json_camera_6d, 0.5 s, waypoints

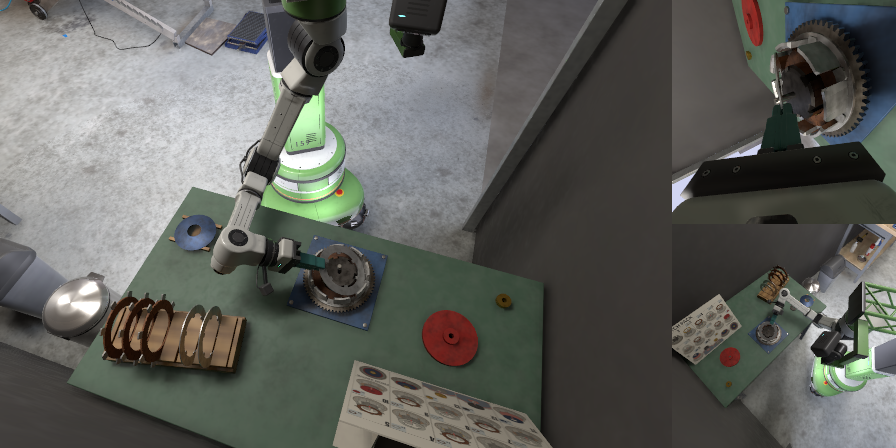R -43 104 936, 87 24 43, -50 45 74, 2. Base. Camera 970, 1 -51 -86
{"arm": {"position": [-0.043, 0.104, 0.936], "rotation": [0.018, 0.860, -0.511, -0.496, 0.451, 0.742], "gripper": 0.002}, "base": [0.000, 0.000, 0.000]}

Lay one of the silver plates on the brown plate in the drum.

{"arm": {"position": [-0.043, 0.104, 0.935], "rotation": [0.020, 0.858, -0.514, -0.498, 0.454, 0.739], "gripper": 0.016}, "base": [0.000, 0.000, 0.000]}
